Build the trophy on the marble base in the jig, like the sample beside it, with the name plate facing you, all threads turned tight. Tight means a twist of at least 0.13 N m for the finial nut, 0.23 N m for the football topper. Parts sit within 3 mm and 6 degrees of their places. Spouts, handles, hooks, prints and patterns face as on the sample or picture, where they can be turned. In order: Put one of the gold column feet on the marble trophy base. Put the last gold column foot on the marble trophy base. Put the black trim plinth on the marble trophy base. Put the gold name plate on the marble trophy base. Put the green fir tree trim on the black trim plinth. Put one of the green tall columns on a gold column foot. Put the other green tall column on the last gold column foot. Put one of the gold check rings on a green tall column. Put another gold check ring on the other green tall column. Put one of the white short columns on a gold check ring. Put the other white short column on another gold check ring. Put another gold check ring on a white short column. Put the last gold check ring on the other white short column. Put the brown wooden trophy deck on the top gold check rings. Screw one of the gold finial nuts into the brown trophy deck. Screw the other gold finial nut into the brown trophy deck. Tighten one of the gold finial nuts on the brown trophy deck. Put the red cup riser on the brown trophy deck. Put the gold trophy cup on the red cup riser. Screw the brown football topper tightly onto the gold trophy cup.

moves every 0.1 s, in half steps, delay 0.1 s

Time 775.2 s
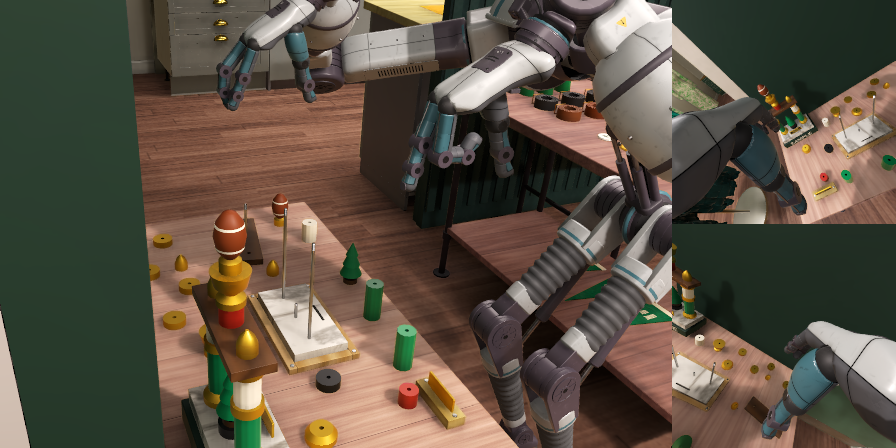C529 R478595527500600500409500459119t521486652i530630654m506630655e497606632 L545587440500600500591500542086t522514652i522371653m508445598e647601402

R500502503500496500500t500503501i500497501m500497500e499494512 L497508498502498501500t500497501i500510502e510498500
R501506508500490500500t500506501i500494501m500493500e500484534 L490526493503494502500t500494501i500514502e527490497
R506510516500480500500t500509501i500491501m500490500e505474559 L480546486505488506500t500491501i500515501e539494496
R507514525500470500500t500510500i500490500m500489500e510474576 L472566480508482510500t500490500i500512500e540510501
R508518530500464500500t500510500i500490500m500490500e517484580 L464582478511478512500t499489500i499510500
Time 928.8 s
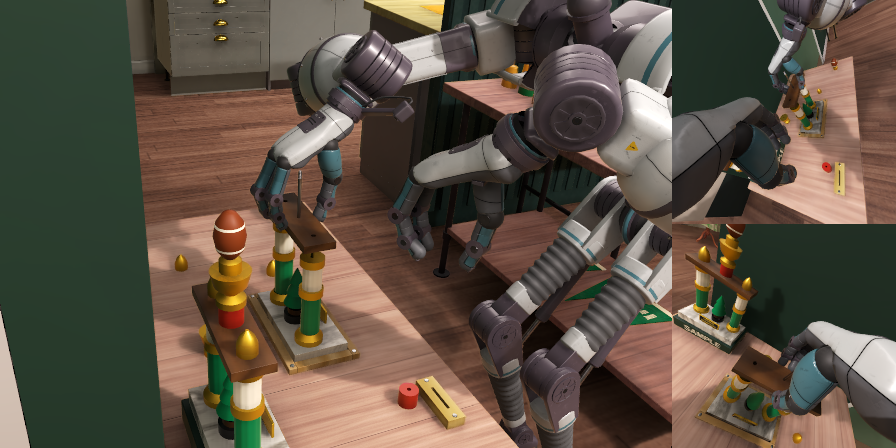C529 R493627478497600499408496460046t521525653i533592655m509592654e497609597 L541607425500600500586500449039t522472653i533413654m509412654e664596401

hold
hold
R500500500
R500502500
R500512500
R502520501
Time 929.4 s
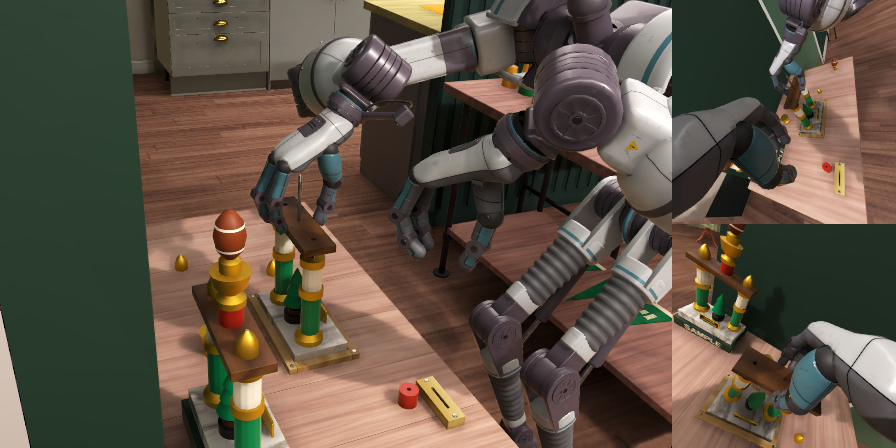C529 R494628478497600498408496460046t521525653i533592655m509592654e498610598 L541607425500600500586500449039t522472653i533413654m509412654e664596401

R502524501
R500518500
hold
R500502500
hold
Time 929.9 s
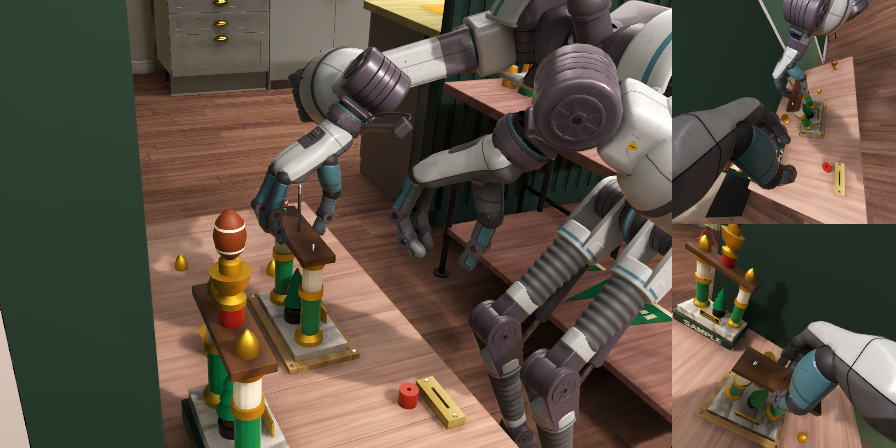C529 R494632478497600498408496460046t521525653i533592655m509592654e498613598 L541607425500600500586500449039t522472653i533413654m509412654e664596401

hold
R500500500t501516497i499491498m500493498
Rt500505500i500497500m500498500
R500498500t500499500i500501500m500501500
hold
R500498500i500501500m500501500
R500494500t500500499i500501500m500501500
R500476500t500498500i500503500m500503500
R499456502500498500500t500494500i500505500m500505500e493472495
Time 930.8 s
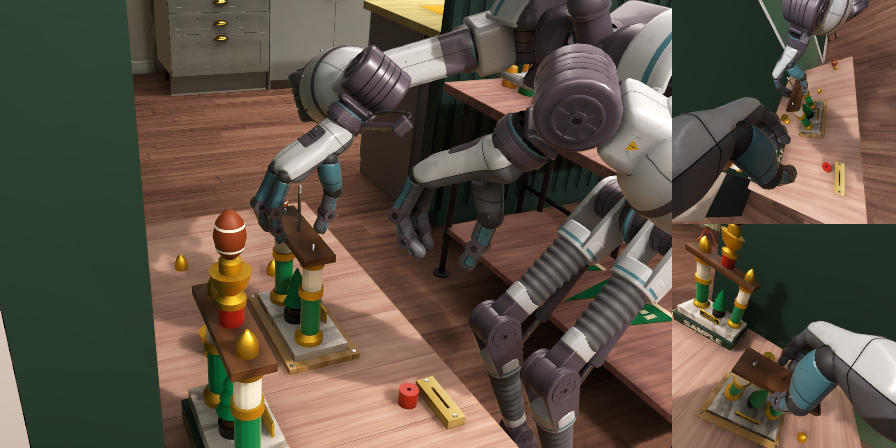C529 R494631478497600498408496460051t521523653i534594655m509594654e498612598 L541607425500600500586500449039t522472653i533413654m509412654e664596401

R497440508500496500500i500504500m500504500e490464500
R495440518501494498500t501497500m500501500e489466512
R489466544501492498500e490486542
R481492569501492498500e493500573
R472518593501492498500e497516605
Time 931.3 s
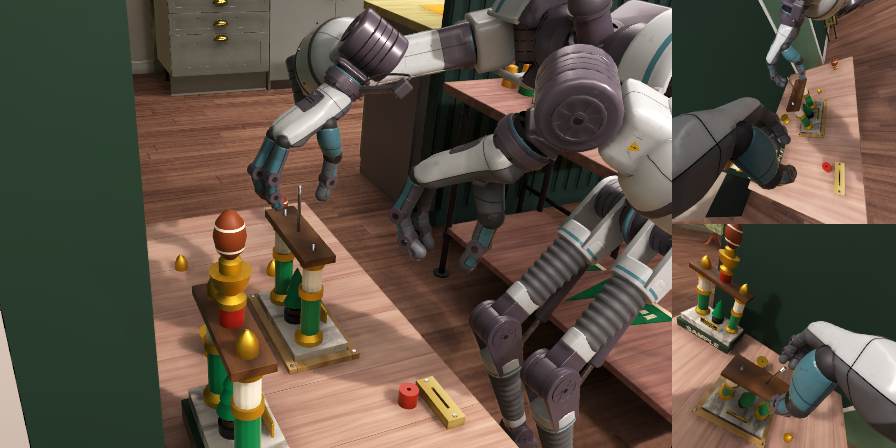C529 R492620484497600499410497456060t521518653i534598655m509598654e496606601 L541607424500600500586500449039t522472653i533413654m509412654e664596401

R468522605501492498500e502516619
R469526607501490498500e508516628
R471528604501490498500e515514625
R472536593501490498500e520516614
R477550579501492498500e525518600
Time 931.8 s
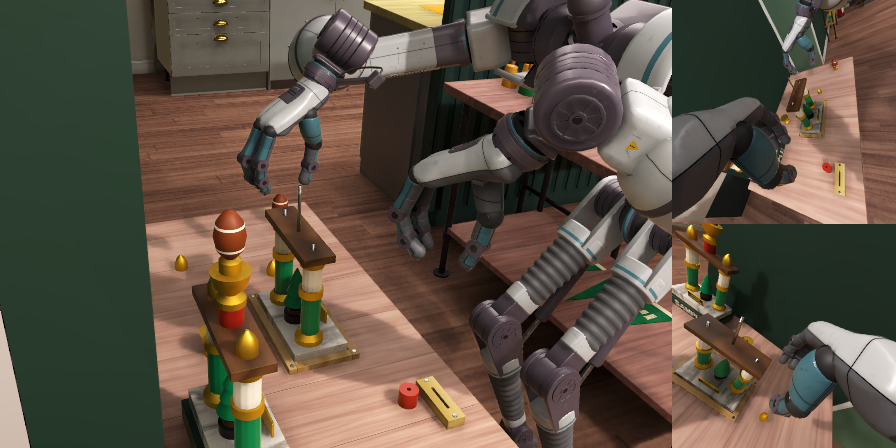C529 R484626510498600499414498448060t522518653i534598655m509598654e497609631 L541607425500600500586500449039t522472653i533413654m509412654e665596401

R482566561501492498500
R486576544501490498500
R492594526501490498500
R495602511501492498500e525538534
R499606502501492498500e522538525
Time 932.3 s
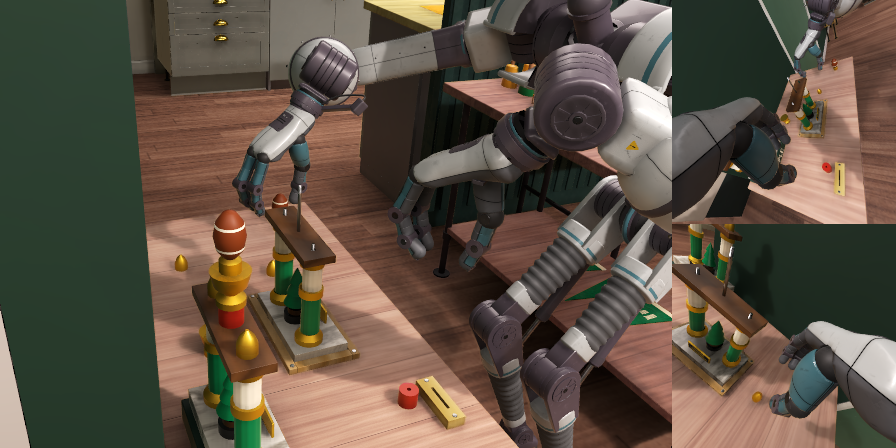C529 R481645523499600500419499441060t522518653i534598655m509598654e504616651 L541607425500600500586500449039t522472653i533413654m509412654e665596401

R499598502500492500500e521534519
R500578500498494499500
R500554500498496499500
R500528500
hold
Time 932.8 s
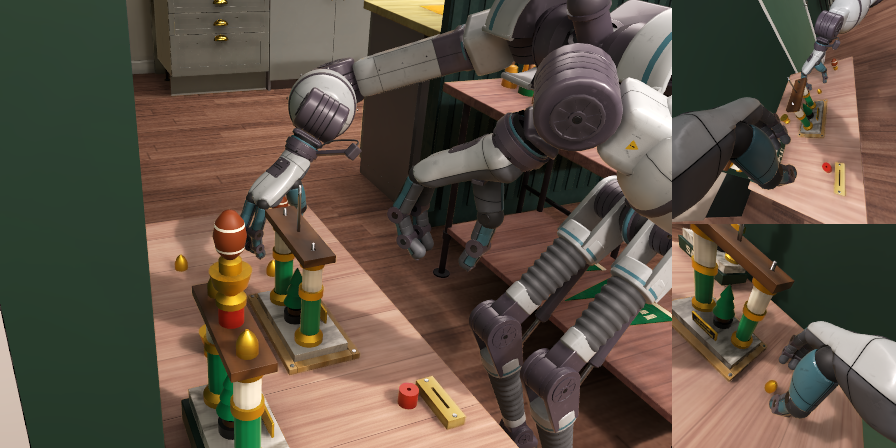C529 R481665523500600500422500437060t522518653i534598655m509598654e509624655 L541607425500600500586500449039t522472653i533413654m509412654e664596401

hold
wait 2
R501518498t500504500i500496500m500497500
R501536498t500506500i500493500m500495500
R503548500i500495500m500495500
R500546500t500504500i500495500m500495500
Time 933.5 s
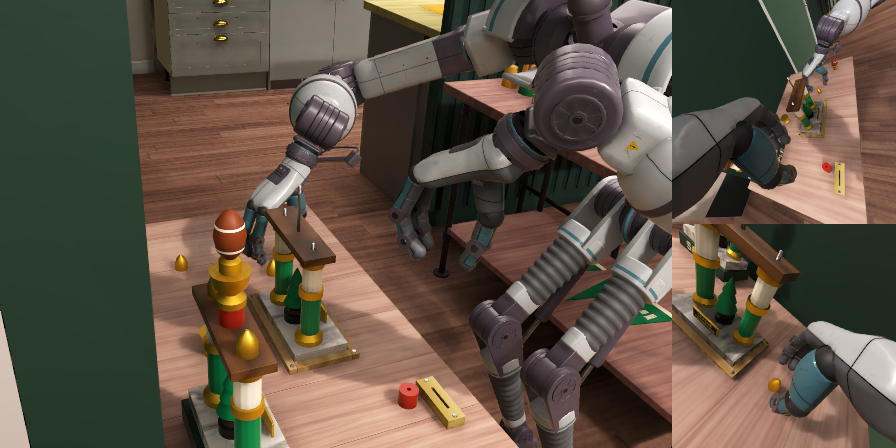C529 R481669523500600500422500437054t522521653i534595655m509595654e510627655 L541607425500600500586500449039t522472653i533413654m509412654e664596401

R500540500t500503500i500495500m500495500
R500526500t500503500i500496500e503504502
R500512500t500503500
Rt500504500i500497500m500498500
Rt499500500i500499500m500499500
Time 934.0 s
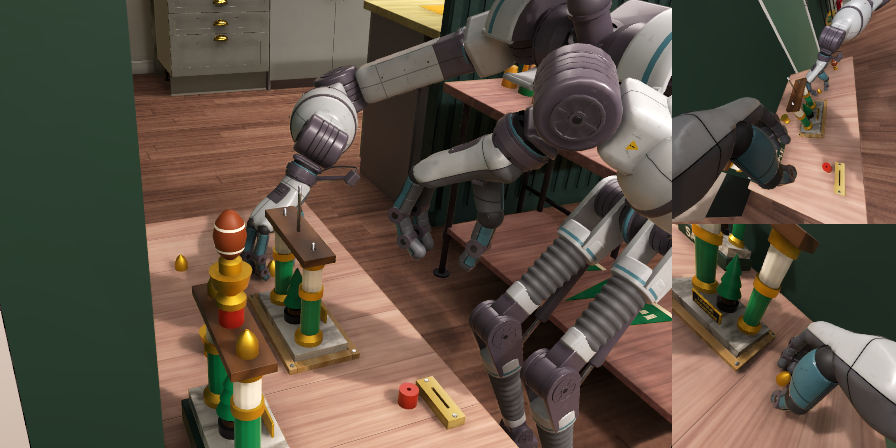C529 R481677523500600500422500437042t522526653i534588655m509589654e512629655 L541607425500600500586500449039t522472653i533413654m509412654e664596401

Rt500502500i500499500m500499500
R500502500t500501500i500501500m500501500
R500504500
R500506500i500501500
Rt499501500
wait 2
Rt500504500i500496500m500497500
Rt500505500i500495500m500495500
Ri500494500
Rt500506500i500494500m500495500
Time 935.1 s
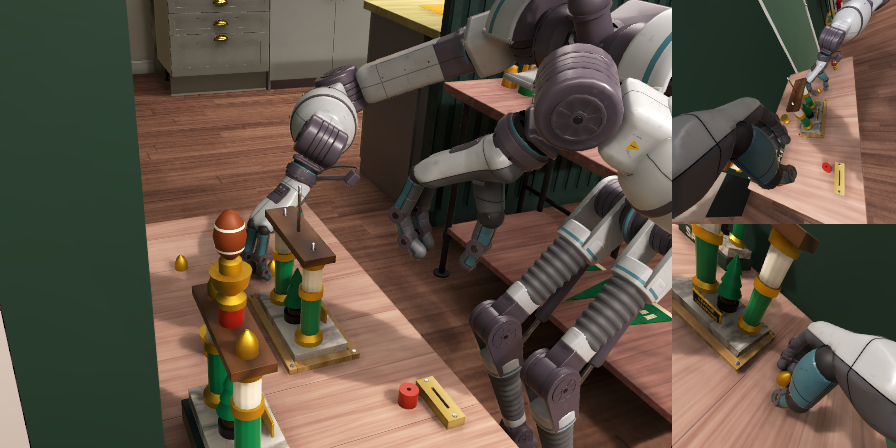C529 R481677523500600500422500437037t521528653i534585655m509586654e512629655 L541607425500600500586500449039t522472653i533413654m509412654e664596401

Rt500506500i500494500m500495500
Rt500506500i500494500m500495500
Rt500507499i500494500m500495500
Rt500507499i500494500m500495500
Rt500507499i500494500m500495500
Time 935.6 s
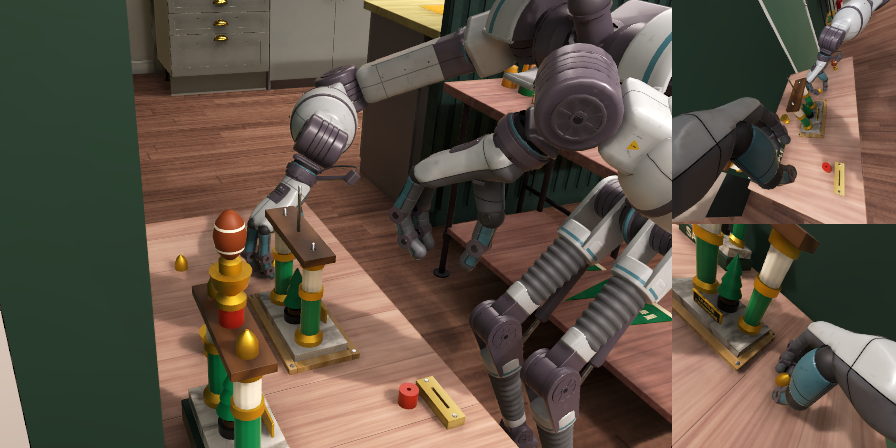C529 R481677523501600500422500437025t521532654i534576655m509578654e512629655 L541607425500600500586500449039t522472653i533413654m509412654e664596401

Rt500506500i500494500m500495500
Rt500501500m499500500
Rt500506499i499497499m500498499
Rt501512497i499496498m500496498
Rt502516496i498494497m500493497
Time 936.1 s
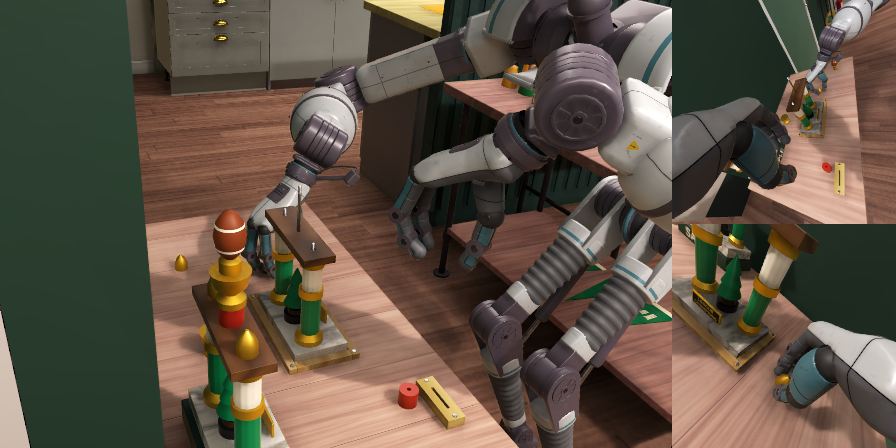C529 R481677523500600500422500437018t521535654i534570656m509575655e512629655 L541607425500600500586500449039t522472653i533413654m509412654e664596401

R499494502502498501500
R499472502t502516496i499492497m499492497
R498442499500496500500
R500416500500494500500t501515496
R500402500500490500500e479454502
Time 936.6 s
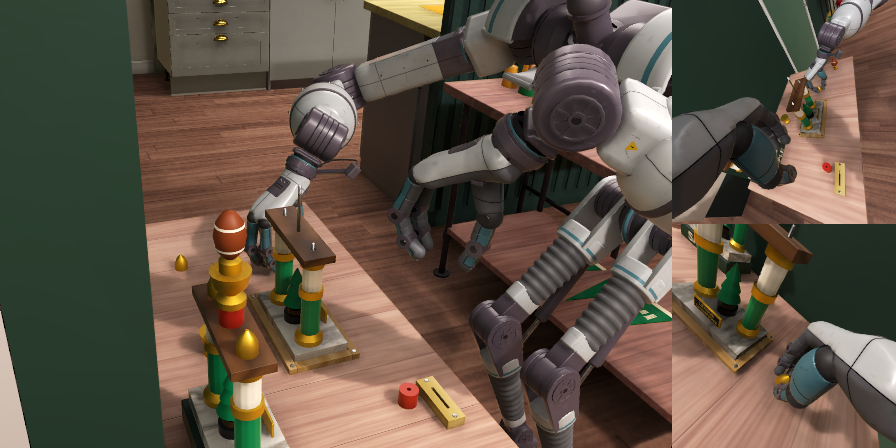C529 R481672523500600500423500436015t522537653i534570655m509574654e510627655 L541607425500600500586500449039t522472653i533413654m509412654e664596401

R500396500500490500500e477448501
R500394497500490500500e477450494
R500396493500490500500e478454487
R501404481501490498500e474458474
R501410467501490498500e473462459
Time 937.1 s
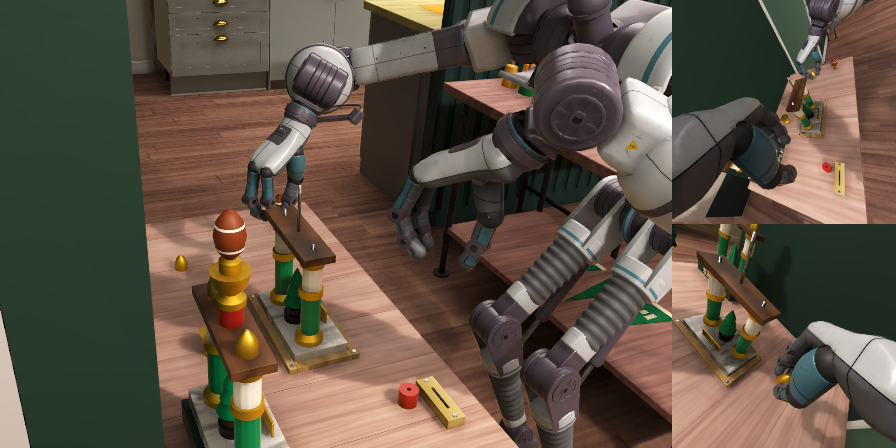C529 R481646522499600500429499429014t522538653i534569654m508574655e505616654 L541607425500600500586500449039t522472653i533413654m509412654e664596401

R501422450500490500500e472468442
R500430434500490500500e472472429
R502440421500490500500e472476414
R502446413500490500500e475476410
R501460418500492500500e481478416
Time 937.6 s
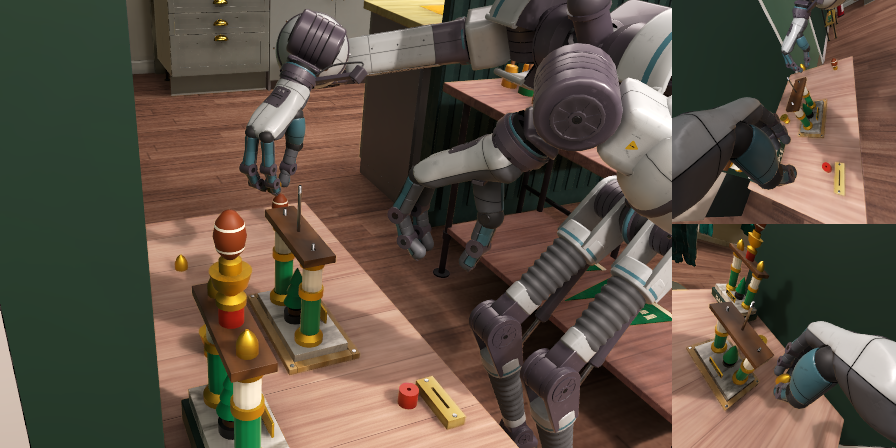C529 R481626509500600500436500423014t522538653i534569654m508574655e498607639 L541607425500600500586500449039t522472653i533413654m509412654e664596401

R501476432500492500500
R501496454499494502500
R499514477497496500500
R500520493
R500514500500498500500
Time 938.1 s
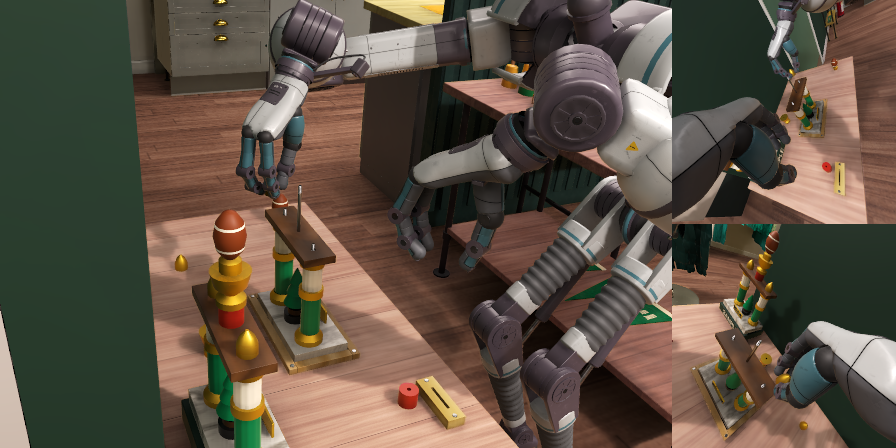C529 R482622493500600500441500420014t522538653i534570654m508574655e495605624 L541607424500600500586500449039t522472653i533413654m509412654e664596401

hold
R500500500
hold
hold
hold
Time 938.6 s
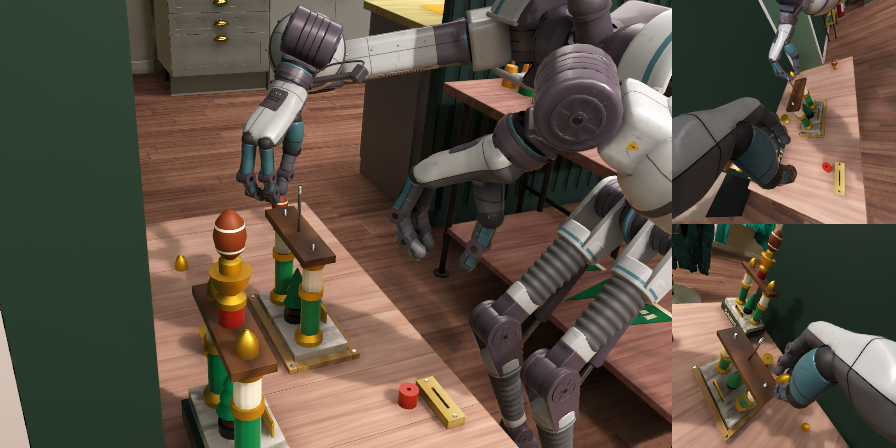C529 R482623493500600500441500419014t522538653i534570654m508574655e495606624 L541607425500600500586500449039t522472653i533413654m509412654e664596401

R512506496
R525510493
R527514492
R523512494
R514514498
R506514499
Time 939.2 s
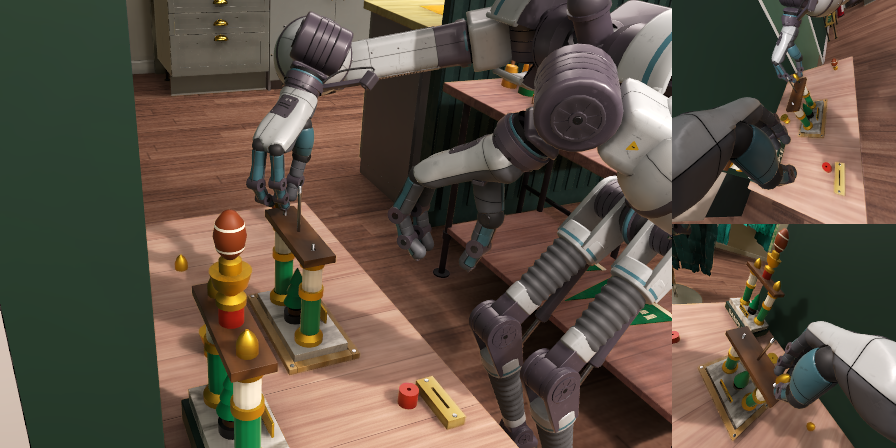C529 R486626492500600500441500419014t522538653i534570654m508574655e496608623 L541607425500600500586500449039t522472653i533413654m509412654e664596401

R500514500
R500514500
hold
hold
Rt499515496
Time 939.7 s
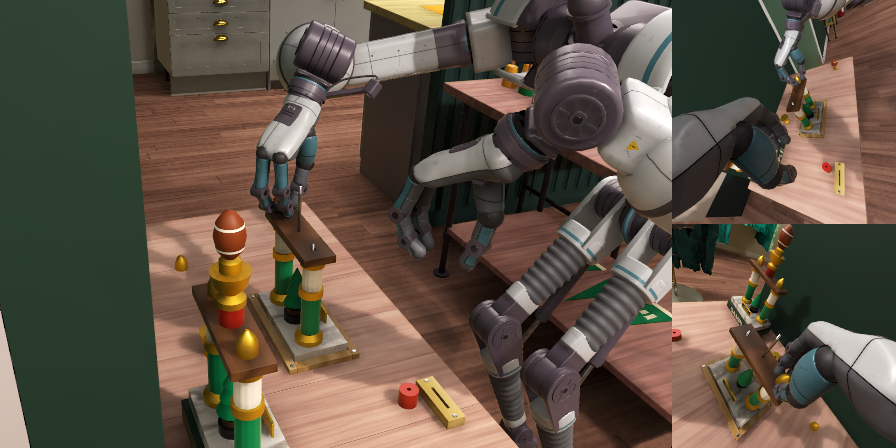C529 R487628492500600500441500419014t522537653i534569654m508574654e496609623 L541607425500600500586500449039t522472653i533413654m509412654e664596401

hold
hold
R498504499500530500500
R498504499500558500500e499498467
R498504499500572500500
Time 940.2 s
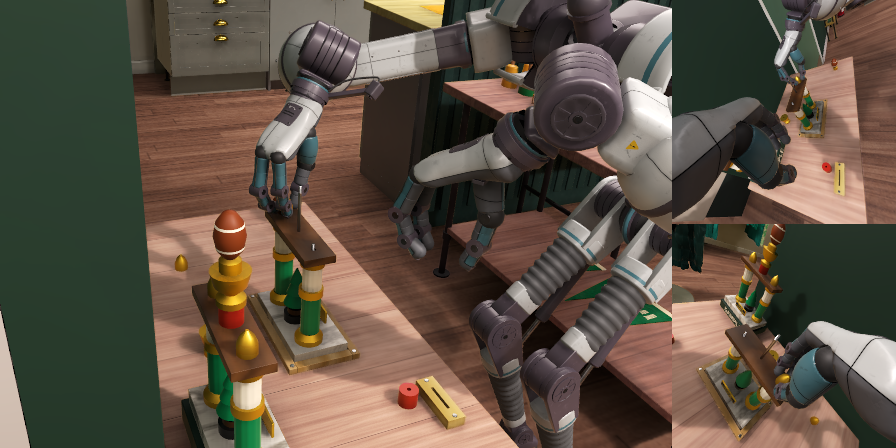C529 R487628492500600500431500427014t521537653i534569654m508574654e496610622 L541607425500600500586500449039t522472653i533413654m509412654e664596401

R498504499500570500500
R500504500502546501500
R500504500502520501500
hold
hold
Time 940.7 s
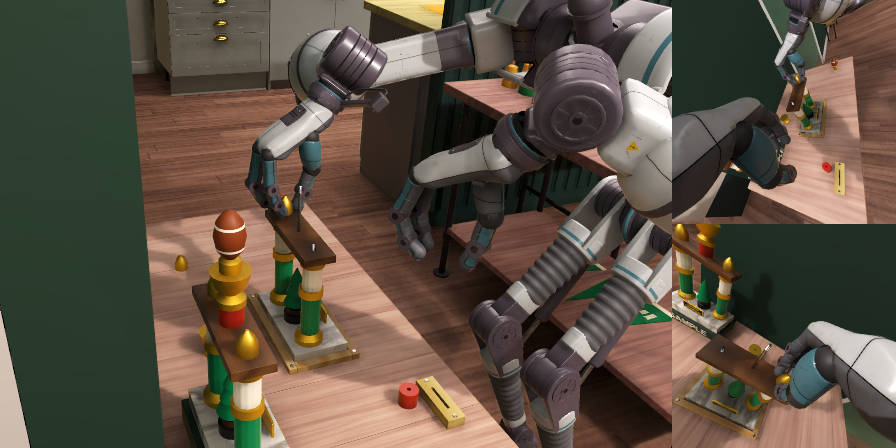C529 R487628492500600499409499459014t521537653i534569654m508574654e496610612 L541607425500600500586500449039t522472653i533413654m509412654e664596401

R500502500t500511497i498495499m500494498
Rt500504499i499498499m500498499
R499502502t500499500i500500499m500501500
R499502504i500501500
R501504506t500499500i500501500m500501500
R499504504i500501500
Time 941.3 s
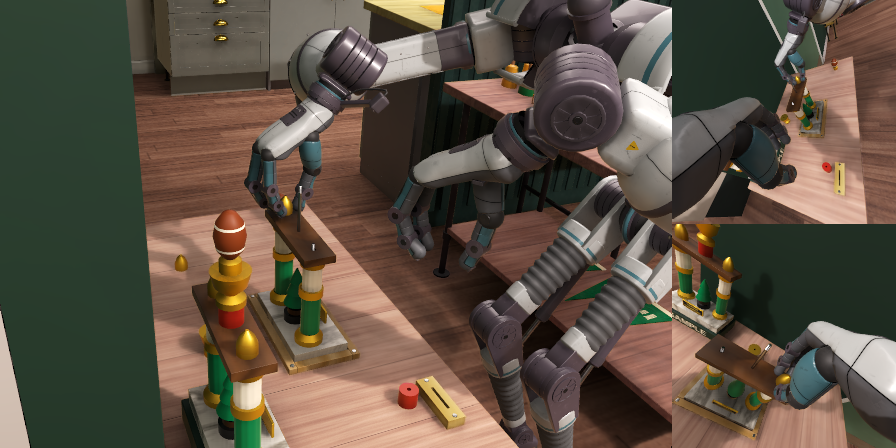C529 R487628492500600500409500459017t521536653i534570654m508576655e496610612 L541607425500600500586500449039t522472653i533413654m509412654e665596401

R493504500t500497500i500502500m500503500
R486502495t500496500i500507500m500506500
R491500484i500511500m500505500
R504500476t501499500i499508500
R526500477t501502499i499503500e499496477
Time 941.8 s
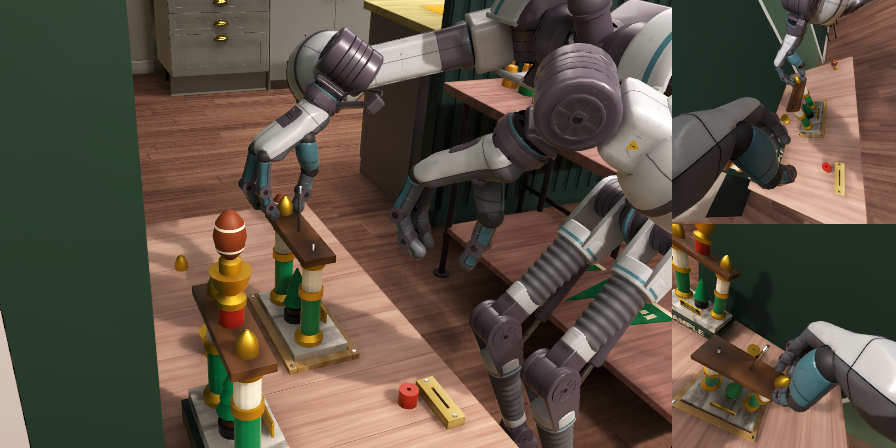C529 R485629491500600500409500459030t520530654i535578655m508581655e496610612 L541607425500600500586500449039t522472653i533413654m509412654e664596401

R540500489t501503499
R525500506
R503500519t500502500m501500500
R489500529t500502500m501497499
R490500532
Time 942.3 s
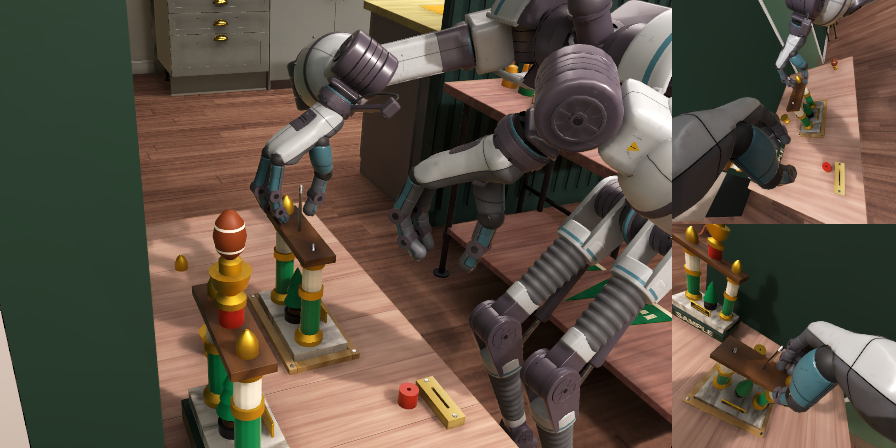C529 R491629490499600500409499459030t521532653i534581655m509584655e496610609 L541607424500600500586500449039t522472653i533413654m509412654e664596401

R489500529m499495499
R486500527
R487500525
R488502524m500501500
R482502502i499496499e498492506
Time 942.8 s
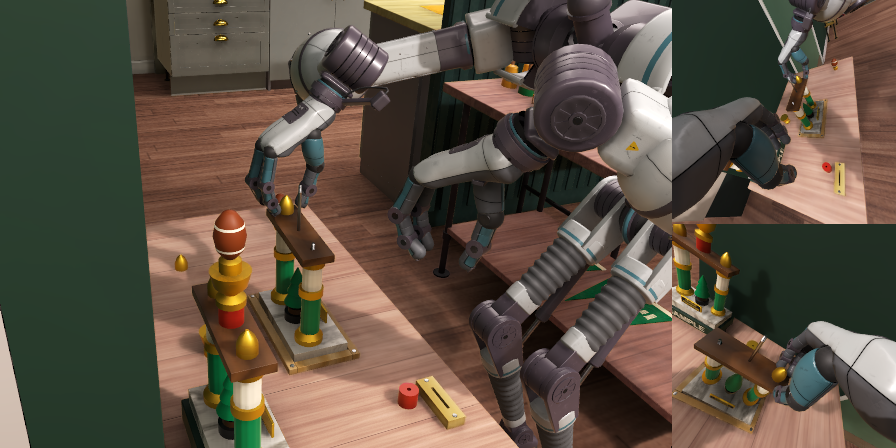C529 R487629497500600500409499459028t522534653i534584655m509580654e496611617 L541607424500600500586500449039t522472653i533413654m509412654e664596401

R477500477
R489500463
R505500465
R510500468t502503500i500501500
R513500470
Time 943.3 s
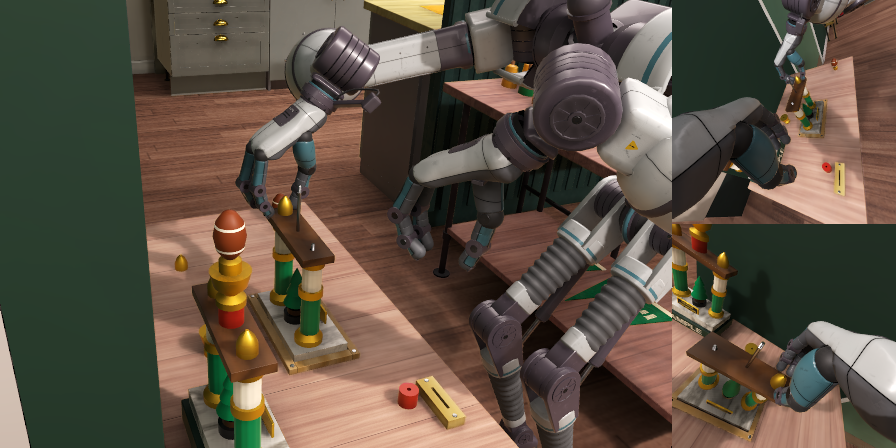C529 R485629493500600500409500459030t519531653i533580654m509581654e496609613 L541607425500600500586500449039t522472653i533413654m509412654e664596401

R527500480t503507500
R539500490
R525500506t501502500
R502498518t500499500
R490500528m500497499e497494529
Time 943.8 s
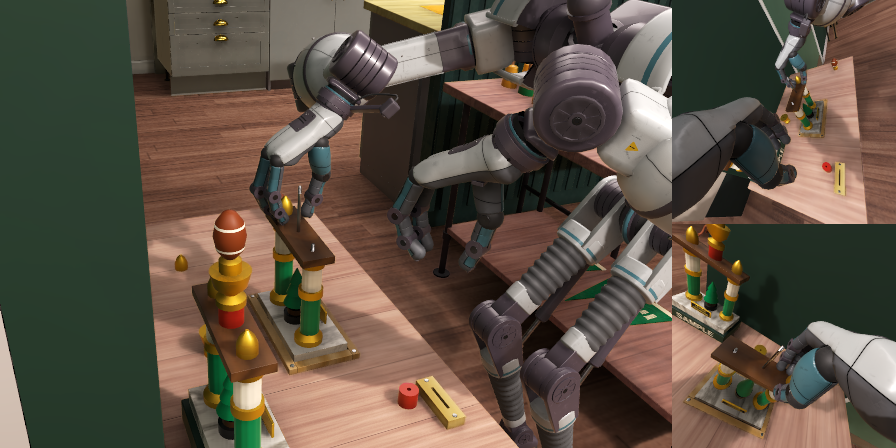C529 R491629489500600500409500459026t522536653i533581654m509584655e497611608 L541607424500600500586500449039t522472653i533413654m509412654e664596401

R490500532
R489500529m500495499
R486500527
R487500525i500498500
R488500524m500501500
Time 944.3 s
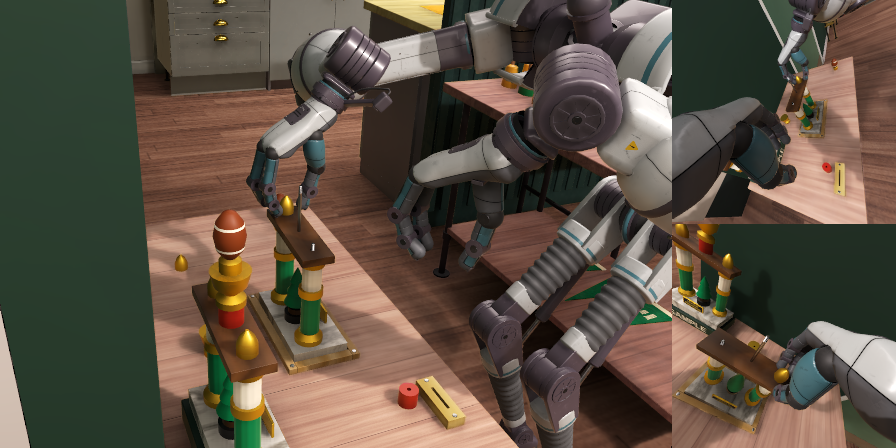C529 R488629495500600500409499459027t522535653i534584655m509580654e496610616 L541607425500600500586500449039t522472653i533413654m509412654e664596401

R482500502i500496499
R477500477i500496499
R489500463
R505502465i500500501
R513500468
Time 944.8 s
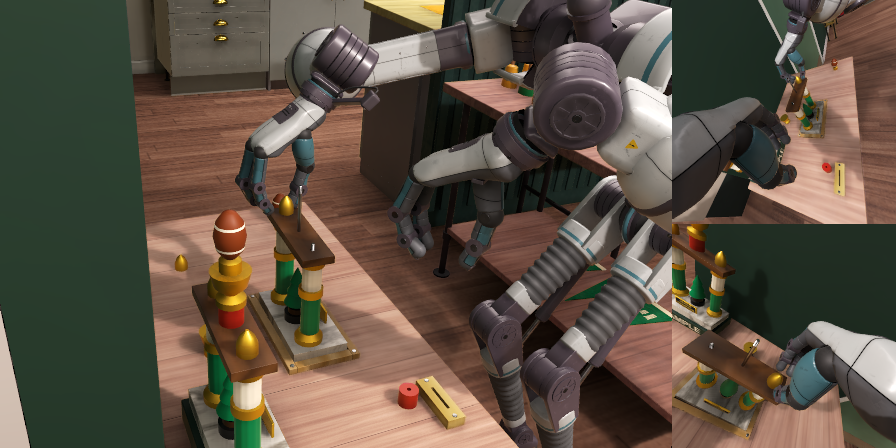C529 R484629494500600500409500459027t520533653i534580654m509581654e496610615 L541607425500600500586500449039t522472653i533413654m509412654e664596401

R513500470i500501500e499494470
R525502478t503506499e499494477
R537502489t502506499
R525500506t501502500
R503500519
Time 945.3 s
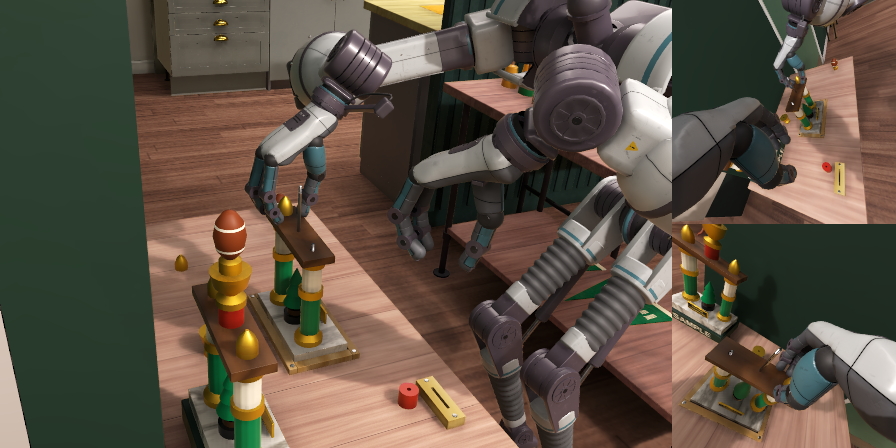C529 R490629488500600500409500459025t522536653i534581654m509581654e496610608 L541607424500600500586500449039t522472653i533413654m509412654e664596401

R492500529t499499500
R490500532t499499500m499497499
R488500531
R485500529m499495499
R487500525
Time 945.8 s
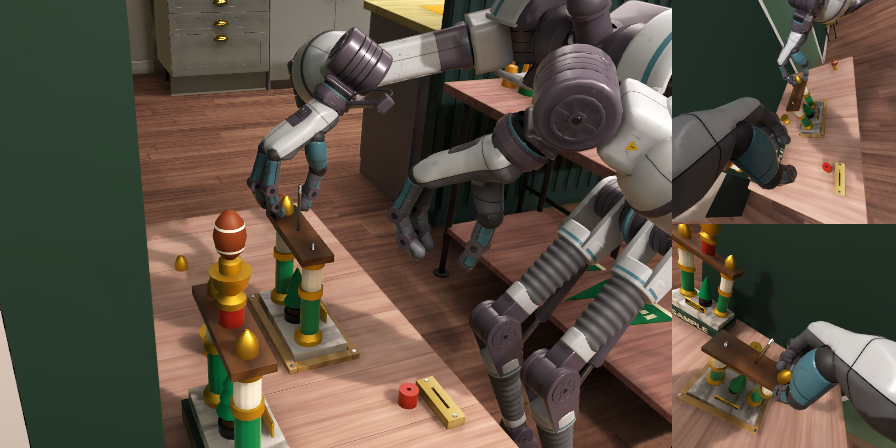C529 R489629494500600500409499459027t522535653i534582655m509582654e496610614 L541607425500600500586500449039t522472653i533413654m509412654e664596401

R488500524m501500500
R482500502i499496499
R477500477m500501500e498490482
R489500463
R505500465i500500501
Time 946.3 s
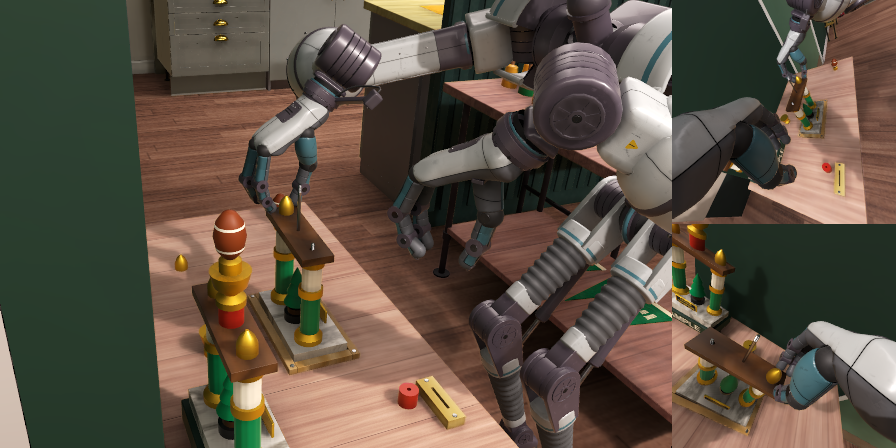C529 R484629496500600500409500459025t521535653i534581654m509581654e496610616 L541607425500600500586500449039t522472653i533413654m509412654e664596401

R513502468
R513500470t504504499i500501500
R525500478t504506499
R537500489t503506499
R525502506t501502500
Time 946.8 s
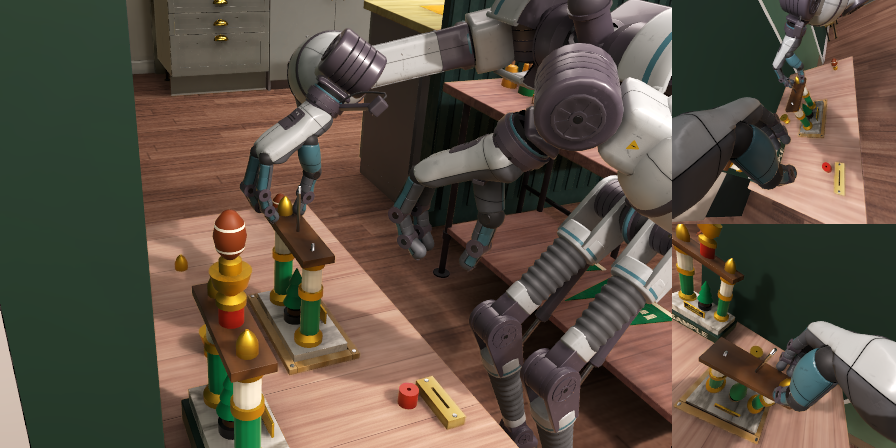C529 R488629489500600500409500459027t521534653i534581654m509581654e497610609 L541607425500600500586500449039t522472653i533413654m509412654e665596401

R503500519t499500500
R492500529t499499500
R490500532e497496532
R489500529m500496499e497494532
R486500527m500495499
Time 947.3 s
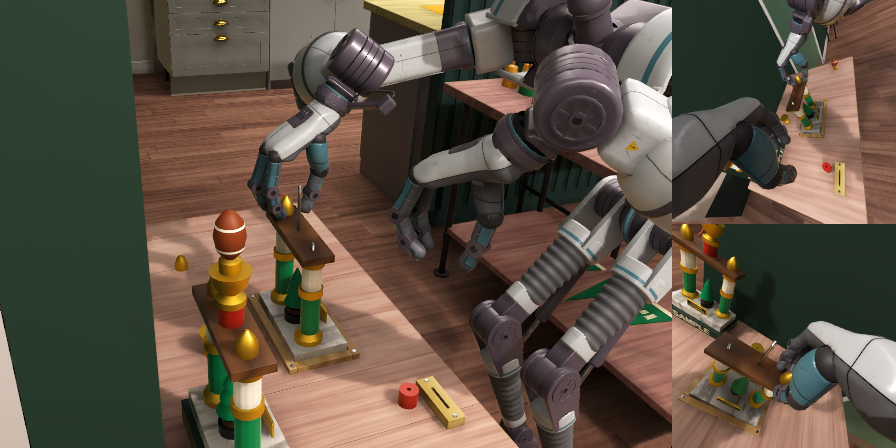C529 R489629493499600500409499459027t522535653i534581654m509584655e497610612 L541607425500600500586500449039t522472653i533413654m509412654e664596401

R486500527
R487502525i500497500m501500500
R482500502i500496499m500501500
R478500475i499496499
R488500462i500498500
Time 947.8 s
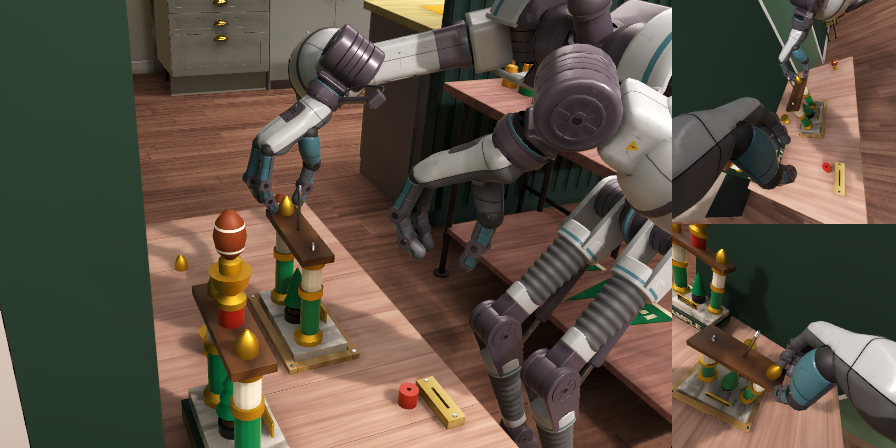C529 R486629498500600500409500459026t522535653i534582655m509580654e496610618 L541607425500600500586500449039t522472653i533413654m509412654e664596401

R504500466i500500501
R512500469
R515500469t504505500i500501500e499494470
R526500477t504506500
R537500489t503506500
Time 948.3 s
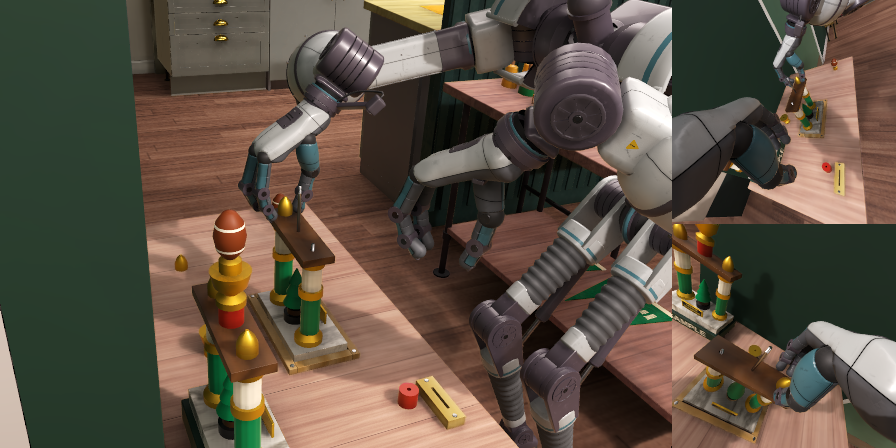C529 R486629490500600500409500459030t520531653i534581655m509581654e496610610 L541607425500600500586500449039t522472653i533413654m509412654e664596401

R527502507t501502500
R503500519t499499500
R491500530
R490500532
R497500522m500496499
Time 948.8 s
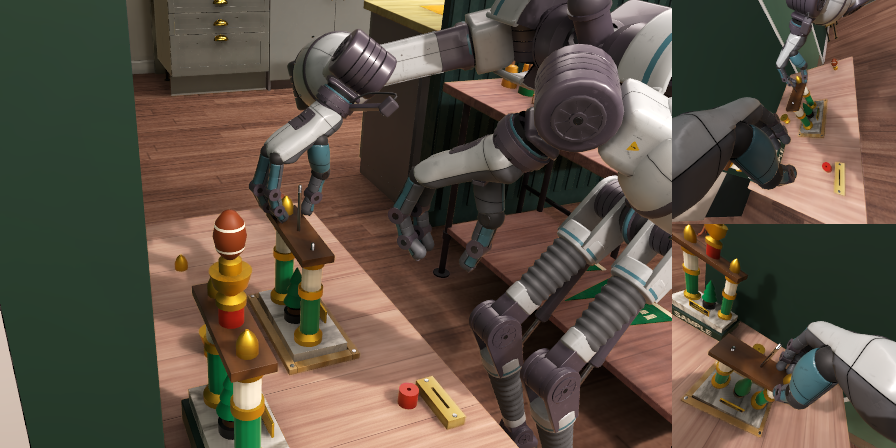C529 R490629491499600500409499459028t522535653i534581655m509585655e496610611 L541607424500600500586500449039t522472653i533413654m509412654e664596401

Rm500495499
Rm500495499
Rm500494499
hold
R498500506i499498500m500494498
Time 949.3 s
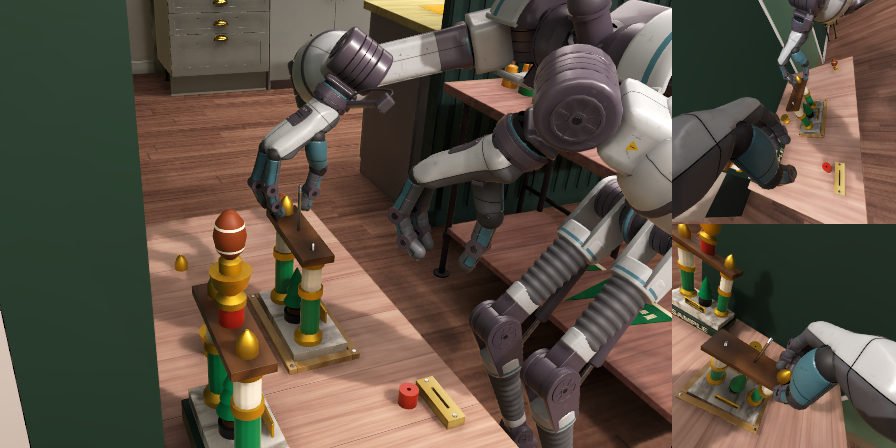C529 R489629494500600500409499459028t522535653i534582655m509583655e497611614 L541607425500600500586500449039t522472653i533413654m509412654e664596401

R490500515
R487500522
R488502528i499497499m499498499
R485502514i499496499m500502501e499494516
R478500487i500495498m500503501e497490490
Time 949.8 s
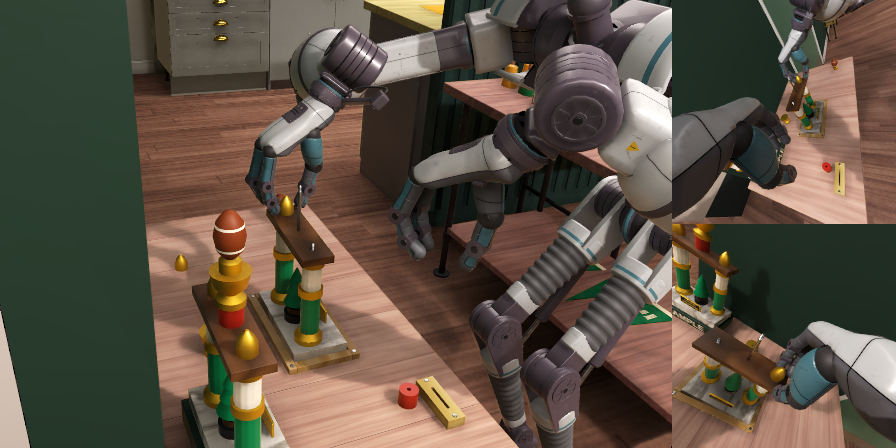C529 R487629497500600500409499459026t522535653i534584656m509578653e497611617 L541607424500600500586500449039t522472653i533413654m509412654e665596401

R482500466i500496499m500503501
R499500463i501500500
R510500468i500502501m500501500
R512500469
R520500475t504505499
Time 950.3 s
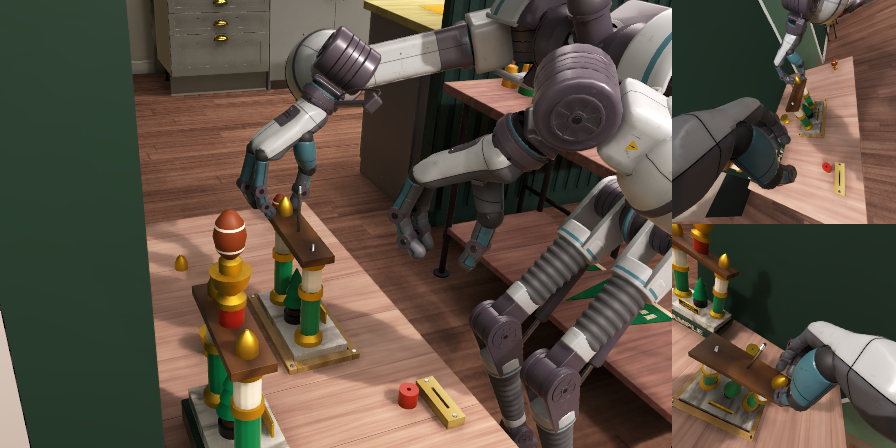C529 R485629492500600500409500459030t518531654i534580654m509581654e496610612 L541607425500600500586500449039t522472653i533413654m509412654e664596401

R536502484t504506499
R533502499t502504499
R510500514t500501500
R493500527t499499501e497492525
R490500532
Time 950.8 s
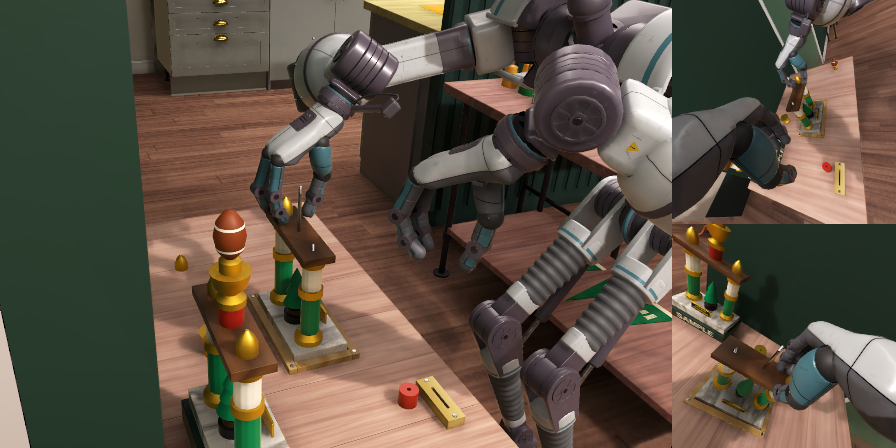C529 R491629489499600500409499459026t523536653i533581655m509583655e497611609 L541607424500600500586500449039t522472653i533413654m509412654e664596401

R490500532t499499500m500496499
R488500528m500495499
R486500527
R488500528i500497499m500499500
R485500511m500501500
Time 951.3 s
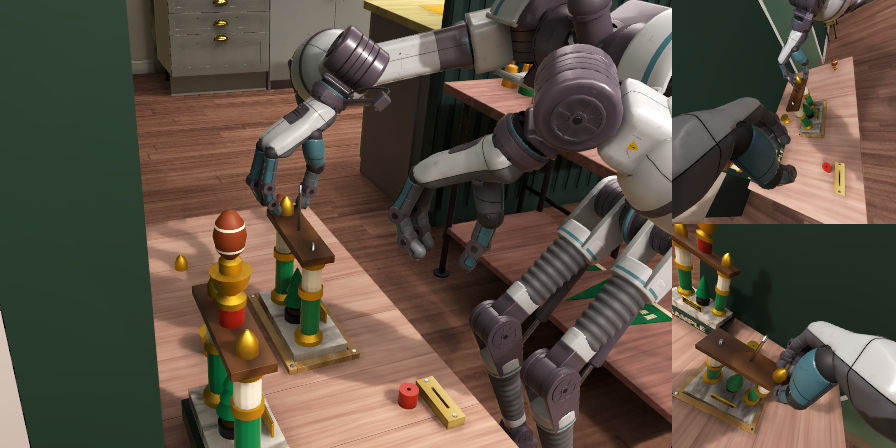C529 R488629496500600500409499459027t521534653i534584655m509580654e496610616 L541607425500600500586500449039t522472653i533413654m509412654e664596401

R477500484i500495499
R482500466
R498500464i499500500
R510500468i500501500
R513500468t504503500
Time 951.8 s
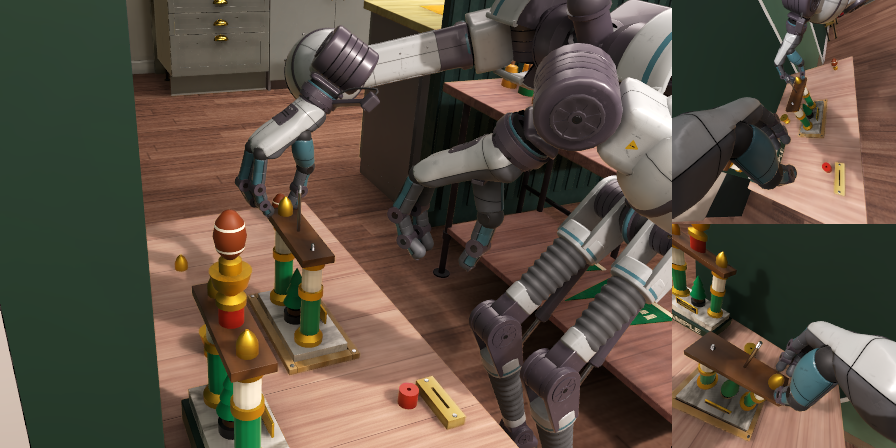C529 R484629493500600500409500459028t518532653i534580654m509581654e496610614 L541607425500600500586500449039t522472653i533413654m509412654e664596401

R521500473t504506499e500496473
R536502484t503507499e500496478
R532500500
R511500515t500500501
R494500525t499499500
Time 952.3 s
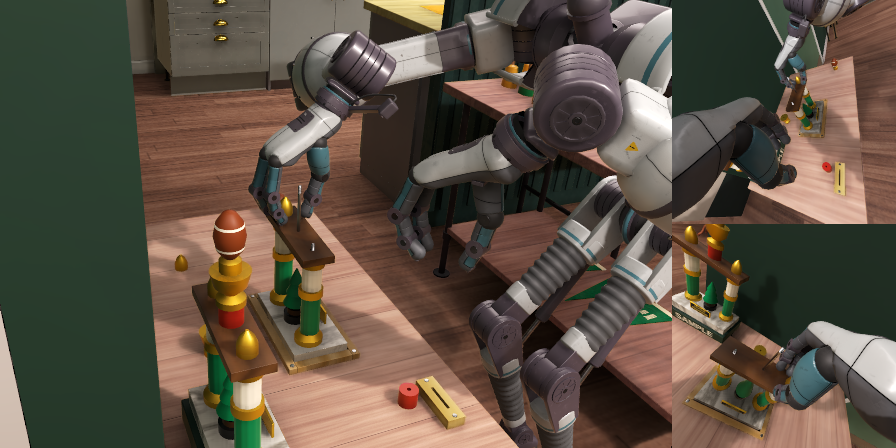C529 R491629488500600500409500459025t522536653i534581654m509582655e496610608 L541607424500600500586500449039t522472653i533413654m509412654e664596401

R490500532
R490500532m499496499
R488500528m499495499
R486500527
R488500528m500499500
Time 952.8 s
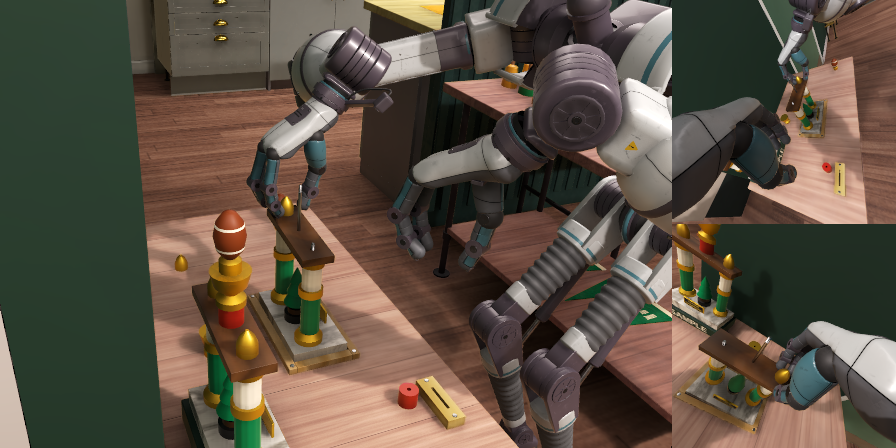C529 R488629495499600500409499459027t521535653i534583655m509581654e496611615 L541607425500600500586500449039t522472653i533413654m509412654e664596401

R484500513i499496499m500501500
R477500484e498492489
R482500466e496490471
R499500463i500500501
R510502468i500501500
